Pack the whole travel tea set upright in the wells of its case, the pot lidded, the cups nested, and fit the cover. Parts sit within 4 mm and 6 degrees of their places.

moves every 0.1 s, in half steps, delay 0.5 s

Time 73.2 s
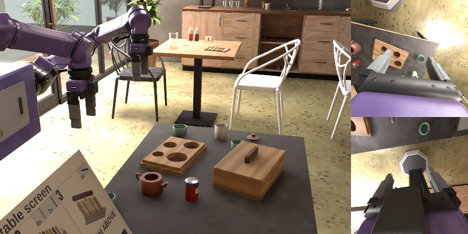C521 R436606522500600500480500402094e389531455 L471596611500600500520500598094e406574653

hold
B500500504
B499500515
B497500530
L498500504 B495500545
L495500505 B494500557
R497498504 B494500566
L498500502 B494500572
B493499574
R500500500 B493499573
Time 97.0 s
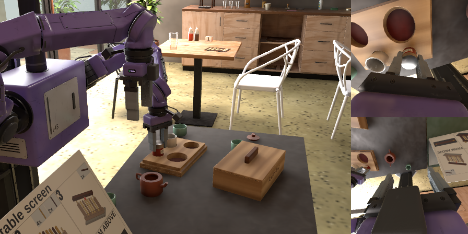C521 R482584482500600500476500403094e408537442 L489650568500600500425500434039e471572647

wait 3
L500472500
L498444496
L487420474
L472416445500500500513
L459440413
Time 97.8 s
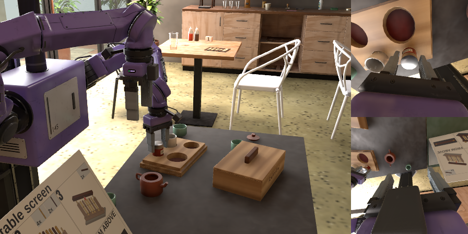C521 R482584482500600500476500403094e408537442 L489650568500600500425500434053e471572646

L449470390
L444502380
L442518376
L442526376
L440530376
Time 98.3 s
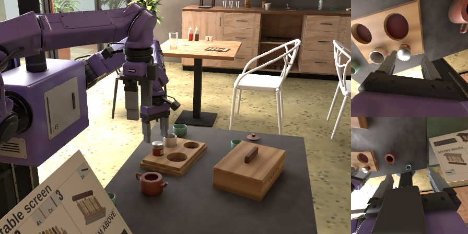C521 R482584482500600500476500403094e408537442 L486637562501600500425500434066e471567645

L440532376
L440532376
L442532376
L442532376
L446532384
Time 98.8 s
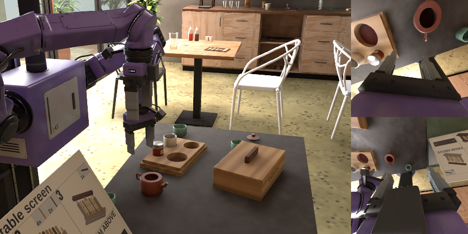C521 R482584482500600500476500403094e408537442 L475638537500600501425501434066e481562620

L451528394
L463522417
L474516441
L485510468
hold
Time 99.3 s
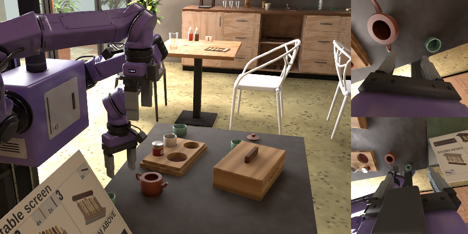C521 R482584482500600500476500403094e408537442 L462645510500600501425501434066e483565590

L498502496
hold
hold
L502514500
L502528500
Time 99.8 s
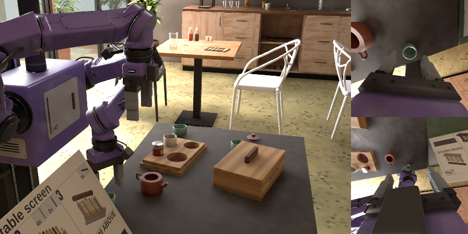C521 R482584481500600500476500403094e408537442 L455648495500600501425501434066e479570572

L502536502
L500532500
L500522500
L500514500
hold
hold
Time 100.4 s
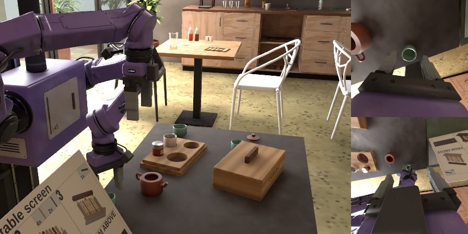C521 R482584482500600500476500403094e408537442 L456651495500600500425500434066e479571572

hold
L500500500500500500469
hold
hold
L500500500
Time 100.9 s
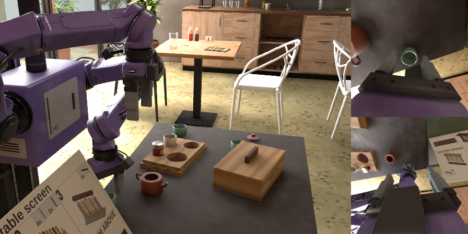C521 R482584481500600500476500403094e408537442 L456655495500600500425500434066e480574571

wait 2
L500474502500500500490
L506446506
L523420521
L543412539
L566424558
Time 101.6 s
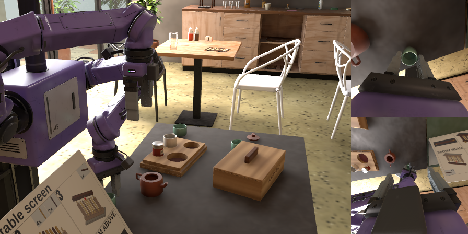C521 R482584482500600500476500403094e408537442 L456655495500600500425500434042e480574571

L584442573
L595466583
L599482587
L599494589
L599500589
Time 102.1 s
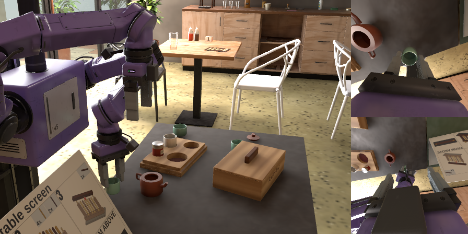C521 R482584481500600500476500403094e408537442 L460642499501600500425500434042e480568577

L599504589
L601506589
L601506589
L601506589
L599506589
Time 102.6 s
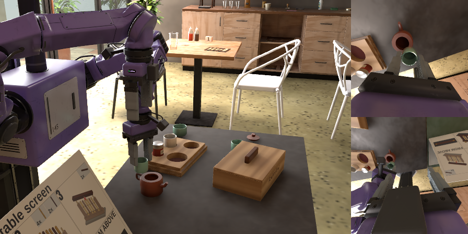C521 R482584482500600500476500403094e408537442 L480636517500600499425500434042e484564597

L599506589
L599506587
L599504587
L599504587
L599504589
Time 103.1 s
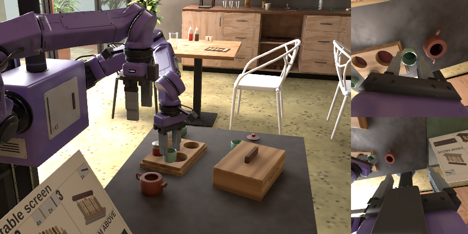C521 R482584482500600500476500403094e408537442 L502637537500600500425500434042e483565615

L599506587
L599506587
L599506587
L599504587
L599504587
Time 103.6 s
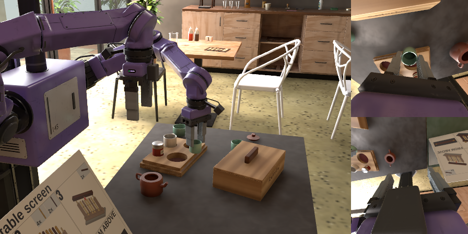C521 R482584482500600500476500403094e408537442 L523638556500600500425500434042e481567626

L599506587
L593508581
L582514571
L560520552
L537524531
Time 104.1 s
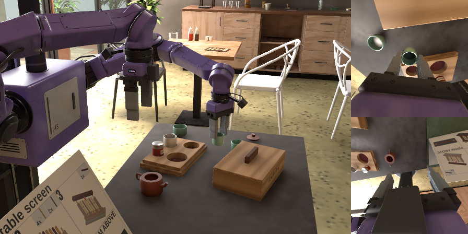C521 R482584482500600500476500403094e408537442 L545640575500600500425500434042e481571629

L518518515
hold
L502502500
hold
hold
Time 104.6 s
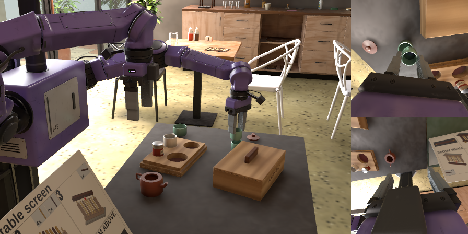C521 R482584482500600500476500403094e408537442 L562643591500600500425500434042e485576623

L500512500
L502524500
L502532500
L502534498
L500534498
L498530500
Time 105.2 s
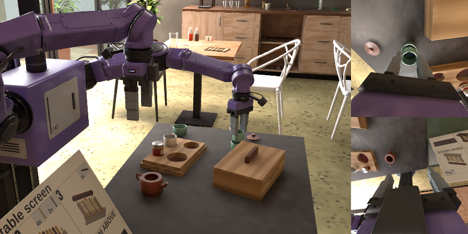C521 R482584482500600500476500403094e408537442 L564645592500600500425500434042e486578621

L498518500
hold
L500502500
hold
hold
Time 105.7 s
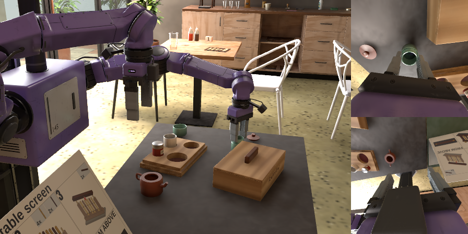C521 R482584482500600500476500403094e408537442 L564652592500600500425500434042e487582621

L500500500500500500531
hold
hold
hold
hold
L498506500
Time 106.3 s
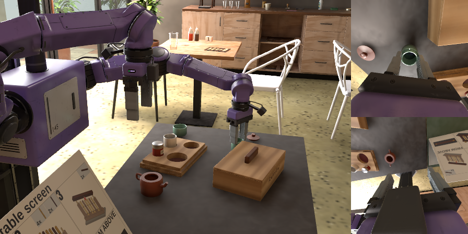C521 R482584482500600500476500403094e408537442 L564653592500600500425500434045e487583621

L498512502
L498514502
hold
L500504500
hold
L500500500500500500469
hold
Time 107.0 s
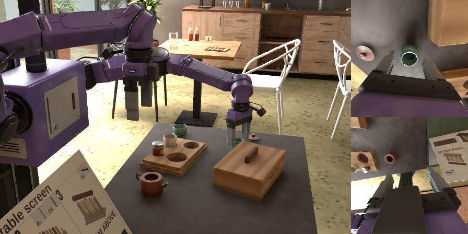C521 R482584482500600500476500403094e408537442 L564655592500600500425500433073e487583621

hold
hold
hold
hold
L494480504500500500490
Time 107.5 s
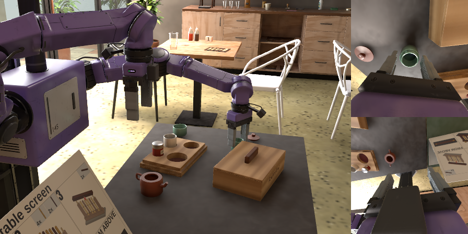C521 R482584482500600500476500403094e408537442 L564655592500600500425500433050e487584621

L482460513
L455450535
L424454556
L402464569
L394472575
L392476575
L392478575
L392478573
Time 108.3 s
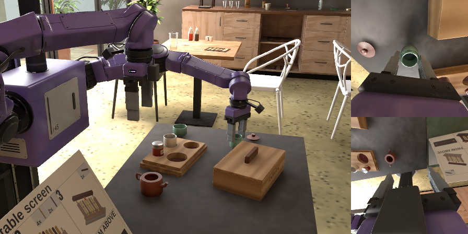C521 R482584481500600500476500403094e408537442 L561651594501600500425501434050e485580626

L392478575
L394478575
L394482575
L402494567
L412508557
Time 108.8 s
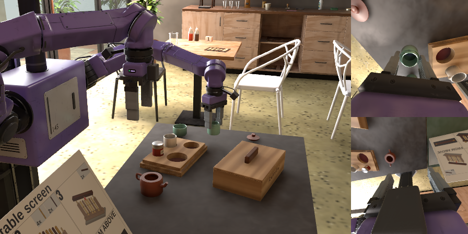C521 R482584482500600500476500403094e408537442 L539644610502600500425501434050e467575652

L439524540
L463530525
L484524511
L494514504
hold
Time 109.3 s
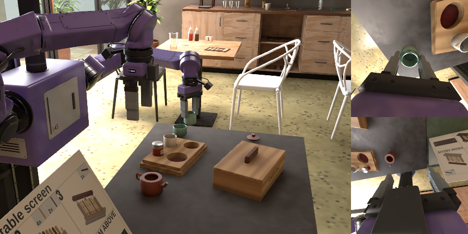C521 R482584482500600500476500403094e408537442 L517640626502600500425501434050e444589670

hold
hold
L500510502
L500522502
L500532502
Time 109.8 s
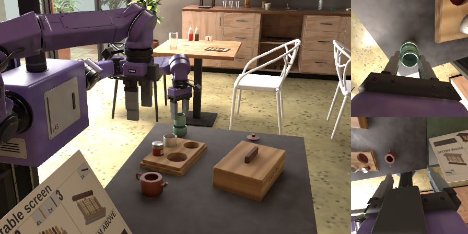C521 R482584482500600500476500403094e408537442 L508644631500600500425500434050e436600673

L500534502
L500532500
L500528500
L500518500
hold
